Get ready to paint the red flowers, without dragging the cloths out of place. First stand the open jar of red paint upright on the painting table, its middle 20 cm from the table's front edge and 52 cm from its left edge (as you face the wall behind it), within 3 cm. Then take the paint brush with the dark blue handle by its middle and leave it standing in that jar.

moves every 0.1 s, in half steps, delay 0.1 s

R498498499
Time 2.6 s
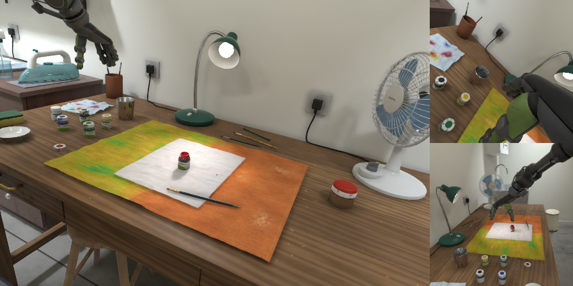C524 R408540470500600500542500591084t516498613i525600610m507602614r489602610l471598591e340460414

R512504493500504500500t500505500i500496501m500495500r500496501l501497502e517496492
R535510483500508500500e539492488
R562520472500518500500m500495500r500496501e556494493
R585530461500526500500t500504500m500496500r500496500l500497501
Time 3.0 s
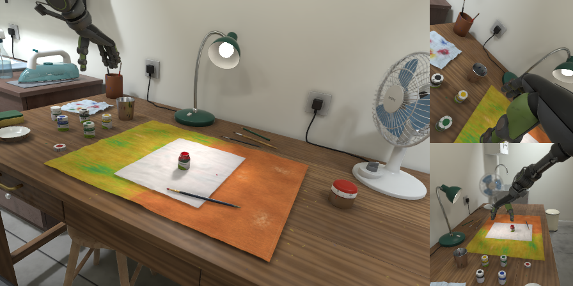C524 R414542468500600500547500588078t516503613i525596611m507598614r489598611l471595592e346459412

R597536455500534500500l500498501
R600538452501540498500t500501500i500504499m500499500r500498500
R597536455501542498500t500513500i500498501m500497500
R592536455499544497500t500501500i500501500m500499500l500501499
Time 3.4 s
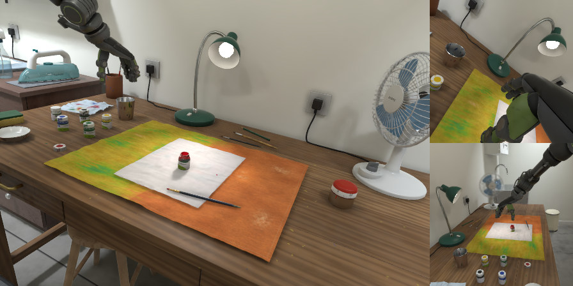C524 R435551458499600500569500572071t516509614i525597611m506594614r489595611l471593593e357463416

R588536460498544499500i500497501l500499500
R585536461499544497500t500501500m500499500
R585538461501542498500t500497500i500497501m500501500l500498501
R586540459501544498500
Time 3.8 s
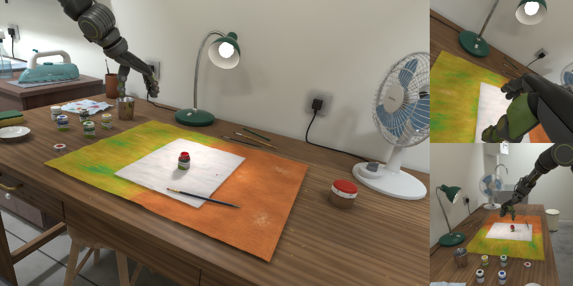C524 R450557451500600500585500553070t516509614i525595611m506594614r489595611l471592593e365470423

R590544459501544498500m500501500
R593548458501542498500
R593552458501540498500e561582520
R591556457501536498500e564586510
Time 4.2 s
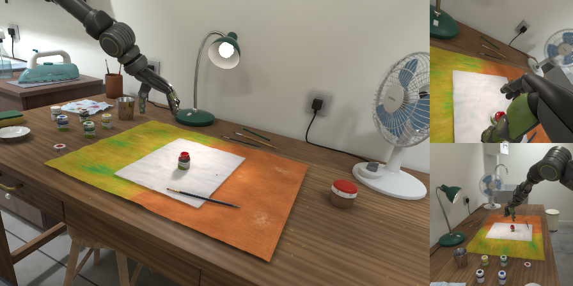C524 R468566443499600500596501527072t516506614i525594612m506595614r489595611l471591594e376484429

R585556461499528497500e562586500
R574552464499518497500
R559546473
R545538479501504498500
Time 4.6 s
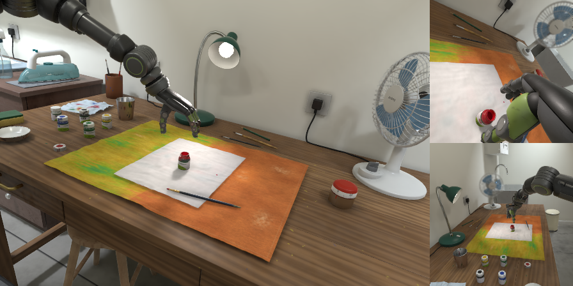C524 R483577436500600499599500514072t516506614i525594612m506595614r489595611l471591594e387499428

R528526487
hold
hold
hold
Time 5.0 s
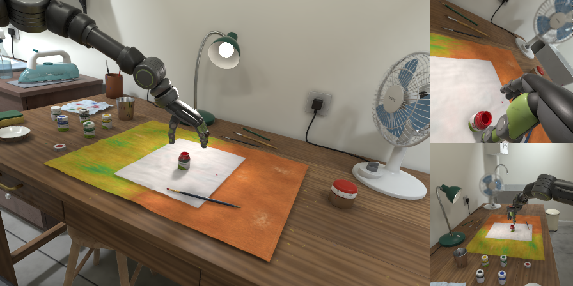C524 R487580434500600500599500513072t516506614i525594612m506595614r489595611l471591594e390504426

hold
R498498499
hold
hold
R496496500
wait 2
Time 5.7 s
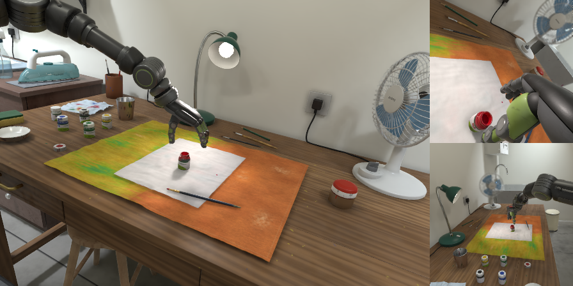C524 R487580435500600500599500513072t516506614i525594612m506595614r489595611l471591594e390504426

hold
R496522498t500502500i500497501m500497500r500496500l500503499
R495548497502500501500t500507500i500492502m500491500r500491500l500499501
R493566497t500510500i500490502m500489500r500490500l501495502
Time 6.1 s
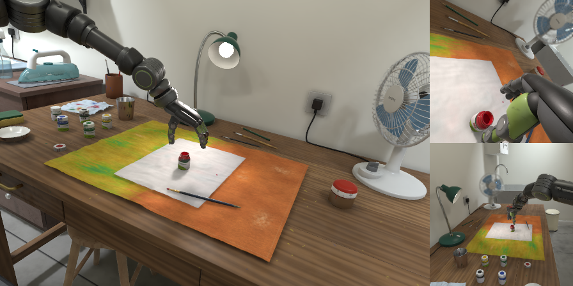C524 R486586434500600500599500513064t516509614i525589613m506589614r489589611l471592594e391506425

R496560498t500502500i500499500m500499500r500496500
R496550498t501518498i499492501m500496500r500496500l501493503
R496538498t500501500i500497501r500498500l500499500
R496522498t500502500
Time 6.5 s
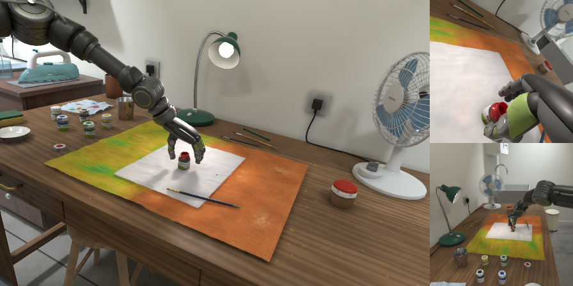C524 R486595434500600500599500513047t517520613i524582614m506585614r489584611l472585596e393512424

Rt500497500l500499501
Rt500499500l500497501
hold
Rl500498501
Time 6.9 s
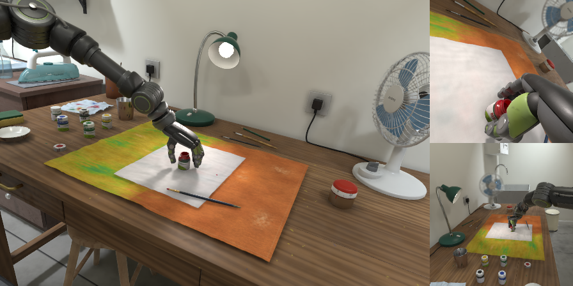C524 R486596434500600501599500513049t516517613i525581614m506584614r489584611l472583597e393513424

hold
Rt500503500i500496500m500497500r500497500l500502499
Rt500505500i500494500m500495500r500495500l500497501
Rt500505500i500494500m500495500r500495500l500495501
Rt500505500i500494500m500495500r500495500l500495501
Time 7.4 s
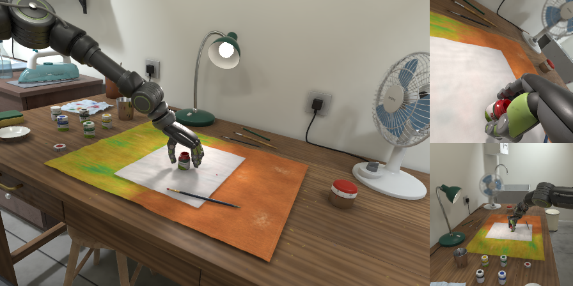C524 R486596434500600501599500513042t516520614i525574614m506580614r489581611l472582598e393513424

Rt500505500i500494500m500495500r500495500l500496501
Rt500505500i500494500m500495500r500495500l500499500
Rt500505500m500495500r500495500l500499500
Rt500499500i500501500m500495500r500495500l500495501
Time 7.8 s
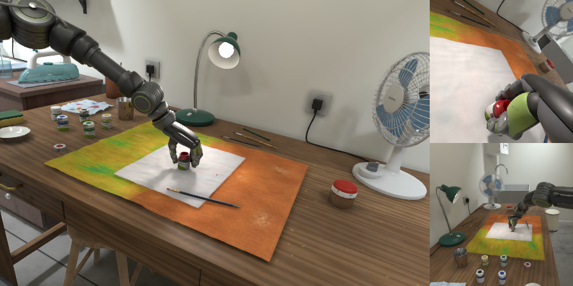C524 R486596434500600501599500513032t516523614i525569614m506575614r489575611l472577599e393513424

Rm500495500r500495500l500494501
Rm500495500r500495500l500494501
Rm500495500r500495500l500495500
Rt500504500i500499500m500499500r500494500l500494500
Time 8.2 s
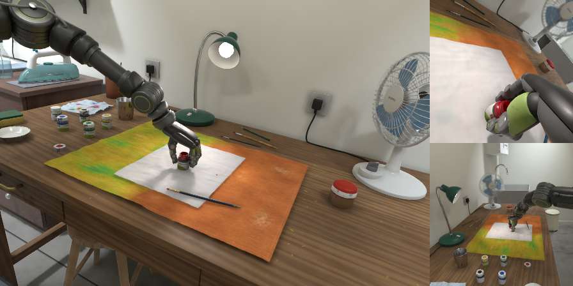C524 R486596434500600501599500513031t516522614i525569614m506570615r489569611l472570599e393513424

Rt501510498i500496499m500499499r500495500
Rt501515497i500494499m500498499
R498496499t501513497
R496480500m500496499
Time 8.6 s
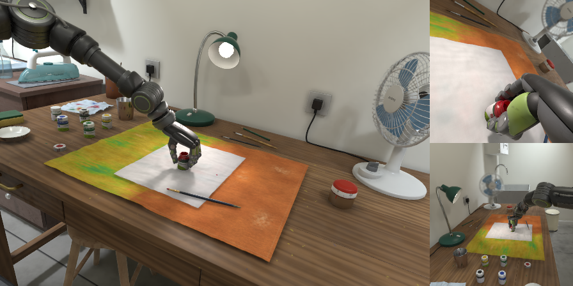C524 R486596434500600501599500513028t516525613i525568613m506570615r489564611l472565599e393513424

R491462500500498500500t501510498
R467450504500496500500i499494499e482436509
R439450507500494500500e473412510
R410462513500490500500t501512497i499493499m500495498e469390494
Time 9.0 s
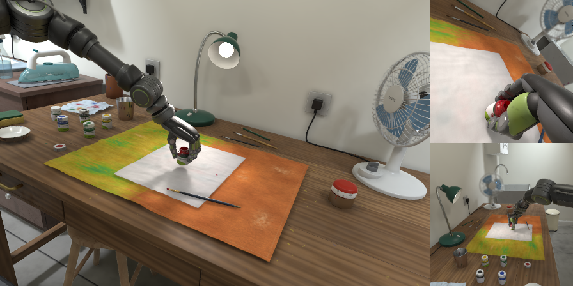C524 R483590435500600501599500515028t516525613i525568613m506570615r489563611l472565599e390502426

R398476514500486500500t501513497e481388465
R401490513499484502500t502515496i499492498m500494498e487408458
R412496509498486504500e467450500
R424500506499488502500e446486545
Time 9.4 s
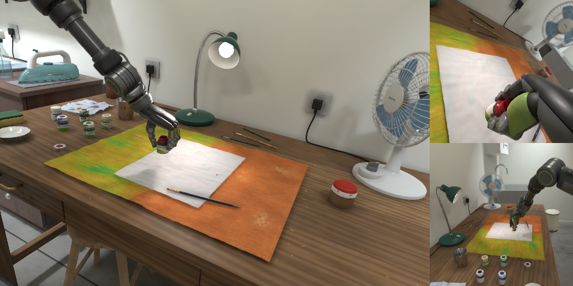C524 R466586437500600501597500523028t516525613i525567613m506570614r489563611l472565599e385485421

R417500512500486500500e425502564
R403500514500482500500e418504561
R392504513500482500500
R392506513500484500500
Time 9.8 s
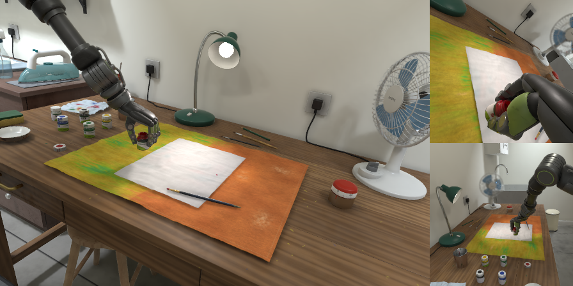C524 R449586440500600500594500533027t516525613i525568613m506570614r489563611l472565599e369486434

R399514512500488500500
R413522512499492502500e448502517
R437532508499496502500e476504509
R460538505e500510504
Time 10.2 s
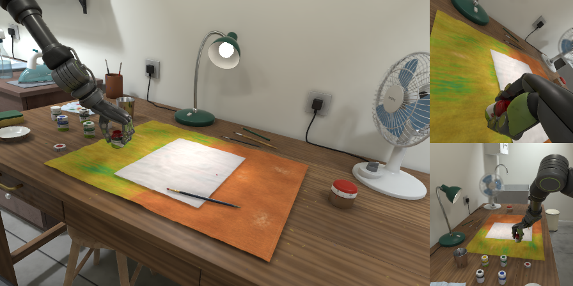C524 R431589442500600500592500540027t516525613i525568613m506570614r489563611l472565599e358487438

R479538501e508518506
R491530500t502512497i499493499m500495499e514516504
R496518500t501510498i499494499e513510502
hold
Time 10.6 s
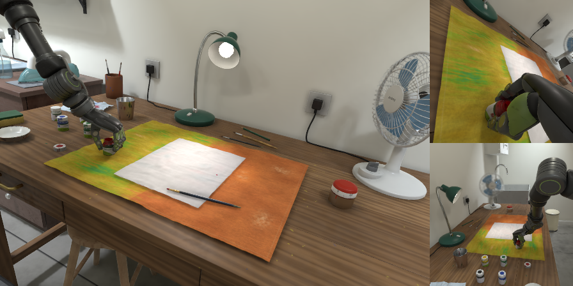C524 R428596442500600500592500540028t516525613i525568613m506570615r489563611l472565599e359490439

Rt501509498
Rt501510498i500494499
hold
Rt501507498i500496499m500497499
Rt500502500i499499500m500499500
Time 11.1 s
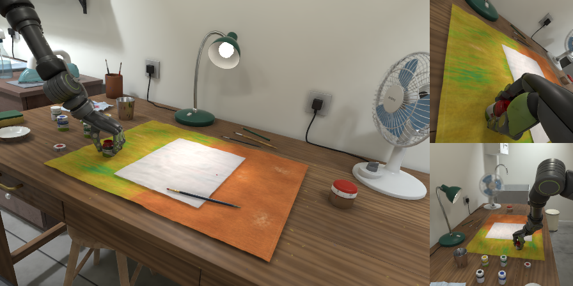C524 R427596442499600500592500540028t516525613i525568613m506570614r489563611l472565599e360490439

Rt500499500i499501500m500501500r500501500l500501500
Rt500499500i499502500m500502500r500502500l500502500
Rt500498500i500502500m500502500r500503500l500503500
Rt500498500i500504500m500503500r500503500l500503500
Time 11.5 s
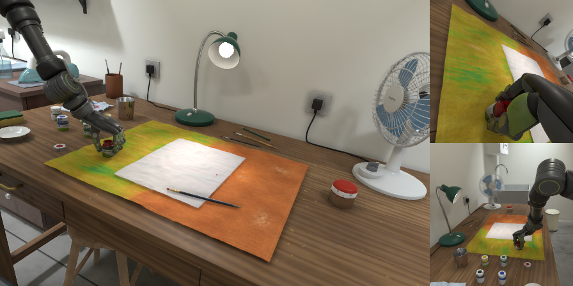C524 R427596442499600500592500540031t516522614i524568613m506571615r489565611l472566599e360490439

Rt501495500i501509501m500508500r500508500l500509499
Rt501491500i501518500m500512500r500514500l500515498
Rt500494500r500513500l500514498
Rt500497500i500510500r500513500
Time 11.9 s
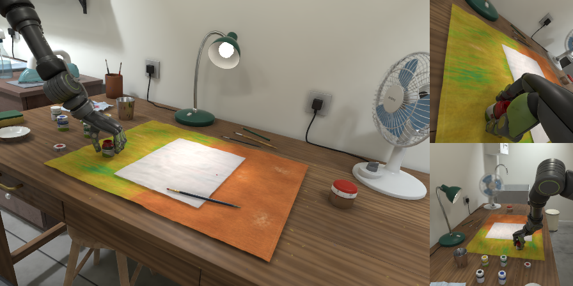C524 R427597442499600500592500540047t517516614i525578614m506580615r489575611l472577598e360490439

Rt500501500l500505499
hold
R497494501
R497480501e504476486
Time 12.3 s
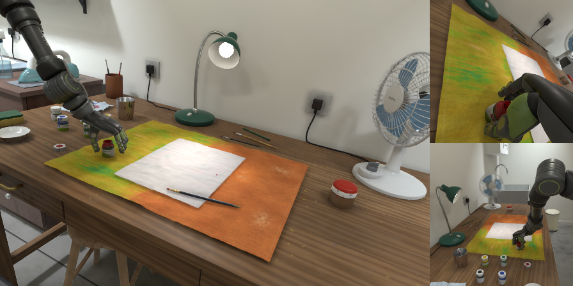C524 R428596442499600500592500540052t517516614i525584613m506584615r489585611l472584597e360490439

R498462499e508456475
R498446499e506442465
R498440499
R497442501
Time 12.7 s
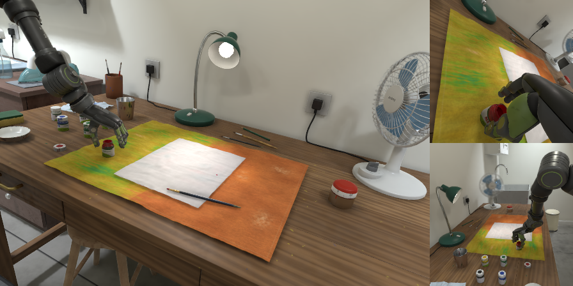C524 R428588442500600500592500540052t517516614i525584613m506584615r489585611l472584597e360480434

R497450501
R498470499
hold
hold
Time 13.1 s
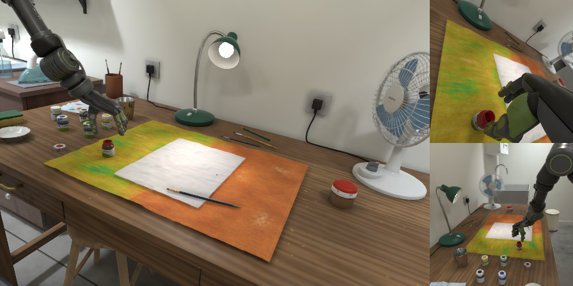C524 R427582442499600500592500540052t517516614i525584613m506584615r489585611l472584597e359474429

hold
R497498501
Rt500499500i500501500m500499499
Rt500495500i498506499m499487495r499493499l500499500
Rt499489500i495511497m499473482r498475490l501484501
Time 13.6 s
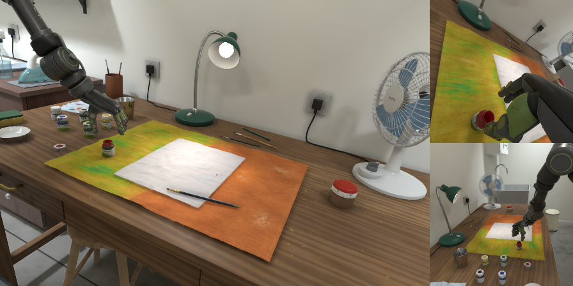C524 R427582442499600500592500540052t517516614i525585613m506583614r489585611l472584597e359474429

Rt500484500i494514496m500469465r499462470l502464489
Rt500486499i495512496m501478465r500471459l502463471
Rt500491499i496509497m501493477r501485465l501477460
Rm500498491l500496470
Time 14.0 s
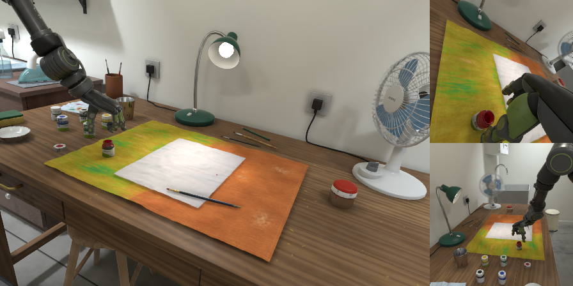C524 R428582442499600500592500540057t516501613i519596610m506551579r487547578l475544581e359474429

Rt500498500i499503499m500499495r501499493l499502486
Rt500501500i499499500m500499496r500500495
R511494492500498500500t500508500i499494502l500500498
R530486479498494499500t500511497i499491499
